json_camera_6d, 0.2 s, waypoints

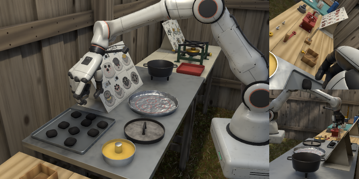R -180 48 1012, -2 91 41, -53 34 -78, 29, tips 23 31 155, 23 101 157, 9 62 105, -14 57 94, -30 56 85. Base. Camera 638, 2 -91 -42
{"arm": {"position": [-0.180, 0.048, 1.012], "rotation": [0.847, 0.236, -0.476, -0.531, 0.340, -0.776], "gripper": 0.029, "thumb": [0.023, 0.031, 0.155], "index": [0.023, 0.101, 0.157], "middle": [0.009, 0.062, 0.105], "ring": [-0.014, 0.057, 0.094], "little": [-0.030, 0.056, 0.085]}, "base": [0.000, 0.000, 0.000]}

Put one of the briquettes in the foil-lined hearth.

{"arm": {"position": [-0.180, 0.084, 1.028], "rotation": [0.847, 0.237, -0.476, -0.532, 0.340, -0.776], "gripper": 0.029, "thumb": [0.023, 0.031, 0.155], "index": [0.024, 0.101, 0.157], "middle": [0.009, 0.062, 0.105], "ring": [-0.015, 0.056, 0.095], "little": [-0.030, 0.056, 0.085]}, "base": [0.000, 0.001, 0.000]}
